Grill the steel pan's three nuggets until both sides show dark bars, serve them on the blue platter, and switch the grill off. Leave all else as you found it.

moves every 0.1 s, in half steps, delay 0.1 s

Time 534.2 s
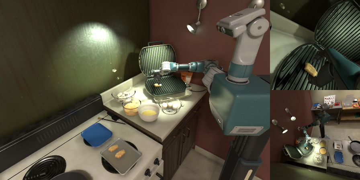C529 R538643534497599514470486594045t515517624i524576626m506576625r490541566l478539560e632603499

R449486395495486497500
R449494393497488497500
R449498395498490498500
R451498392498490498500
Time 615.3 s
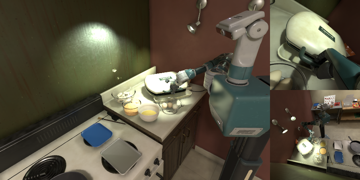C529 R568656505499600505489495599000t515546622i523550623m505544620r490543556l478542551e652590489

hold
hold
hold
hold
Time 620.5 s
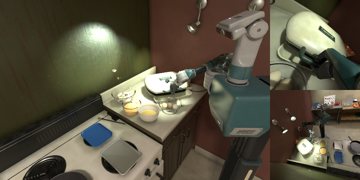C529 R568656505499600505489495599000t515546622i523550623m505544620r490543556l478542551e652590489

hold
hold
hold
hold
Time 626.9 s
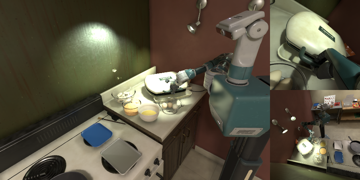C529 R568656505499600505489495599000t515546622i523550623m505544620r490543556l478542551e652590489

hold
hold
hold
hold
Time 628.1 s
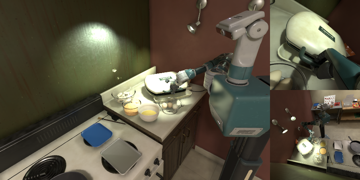C529 R568656505499600505489495599000t515546622i523550623m505544620r490543556l478542551e652590489

hold
hold
hold
hold
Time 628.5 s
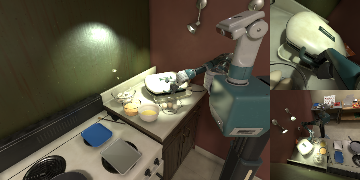C529 R568656505499600505489495599000t515546622i523550623m505544620r490543556l478542551e652590489

hold
hold
hold
hold
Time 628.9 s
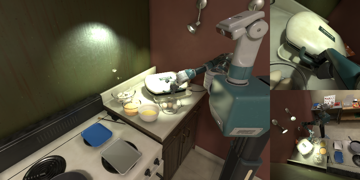C529 R568656505499600505489495599000t515546622i523550623m505544620r490543556l478542551e652590489

hold
hold
hold
hold
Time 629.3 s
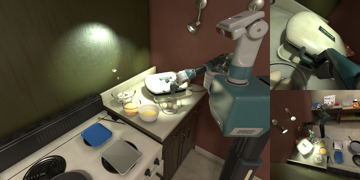C529 R568656505499600505489495599000t515546622i523550623m505544620r490543556l478542551e652590489

hold
hold
hold
hold
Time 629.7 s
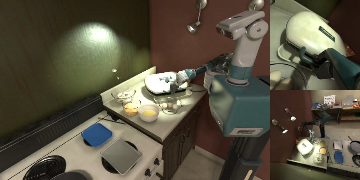C529 R568656505499600505489495599000t515546622i523550623m505544620r490543556l478542551e652590489

hold
hold
hold
hold
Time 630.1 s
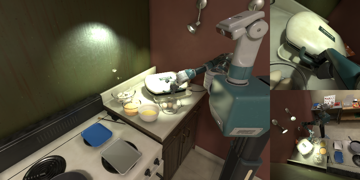C529 R568656505499600505489495599000t515546622i523550623m505544620r490543556l478542551e652590489

Ri494477486
hold
hold
hold
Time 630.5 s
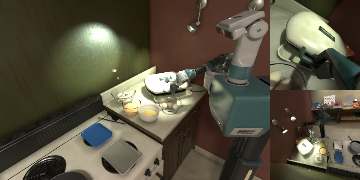C529 R568656505499600505489495599000t515546622i523550623m505544620r490543556l478542551e652590489

hold
hold
hold
hold
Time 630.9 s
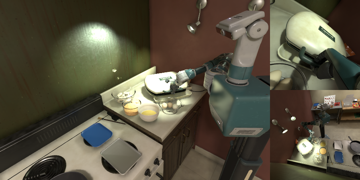C529 R568656505499600505489495599000t515546622i523550623m505544620r490543556l478542551e652590489

hold
hold
hold
hold
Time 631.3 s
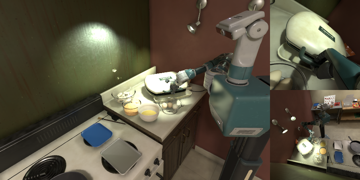C529 R568656505499600505489495599000t515546622i523550623m505544620r490543556l478542551e652590489

hold
hold
hold
hold
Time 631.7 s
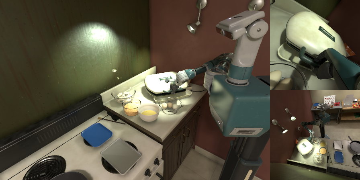C529 R568656505499600505489495599000t515546622i523550623m505544620r490543556l478542551e652590489

hold
hold
hold
hold
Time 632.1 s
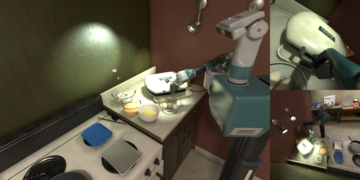C529 R568656505499600505489495599000t515546622i523550623m505544620r490543556l478542551e652590489

hold
hold
hold
hold
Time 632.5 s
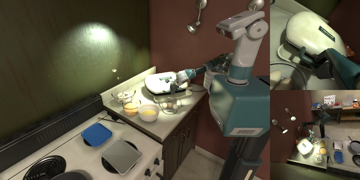C529 R568656505499600505489495599000t515546622i523550623m505544620r490543556l478542551e652590489

hold
hold
hold
hold
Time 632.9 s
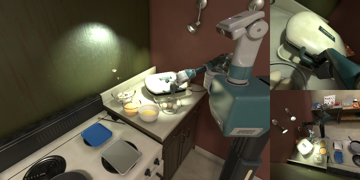C529 R568656505499600505489495599000t515546622i523550623m505544620r490543556l478542551e652590489

hold
hold
hold
hold
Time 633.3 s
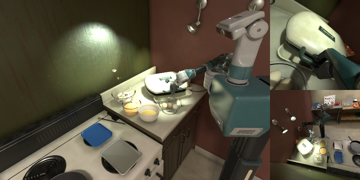C529 R568656505499600505489495599000t515546622i523550623m505544620r490543556l478542551e652590489

hold
hold
hold
hold
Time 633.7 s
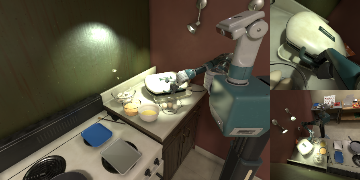C529 R568656505499600505489495599000t515546622i523550623m505544620r490543556l478542551e652590489

hold
hold
hold
hold
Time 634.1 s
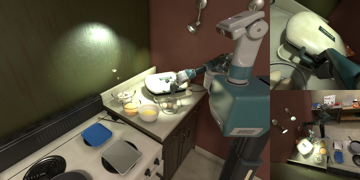C529 R568656505499600505489495599000t515546622i523550623m505544620r490543556l478542551e652590489

hold
hold
hold
hold
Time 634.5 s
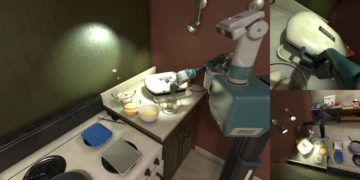C529 R568656505499600505489495599000t515546622i523550623m505544620r490543556l478542551e652590489

hold
hold
hold
hold
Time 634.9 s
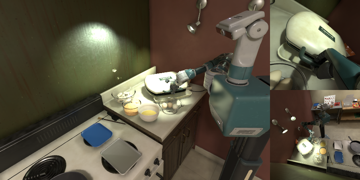C529 R568656505499600505489495599000t515546622i523550623m505544620r490543556l478542551e652590489

hold
hold
hold
hold
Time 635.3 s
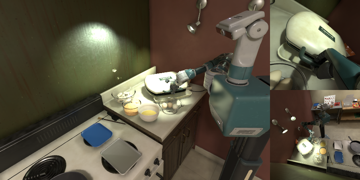C529 R568656505499600505489495599000t515546622i523550623m505544620r490543556l478542551e652590489

hold
hold
hold
hold
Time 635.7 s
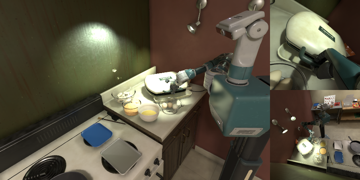C529 R568656505499600505489495599000t515546622i523550623m505544620r490543556l478542551e652590489

hold
hold
hold
hold
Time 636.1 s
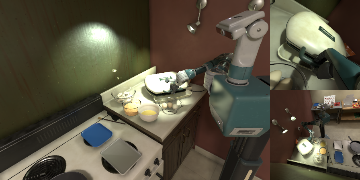C529 R568656505499600505489495599000t515546622i523550623m505544620r490543556l478542551e652590489

hold
hold
hold
hold
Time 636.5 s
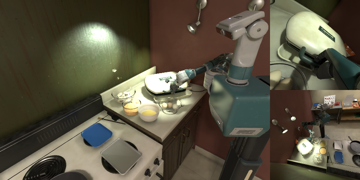C529 R568656505499600505489495599000t515546622i523550623m505544620r490543556l478542551e652590489

hold
hold
hold
hold
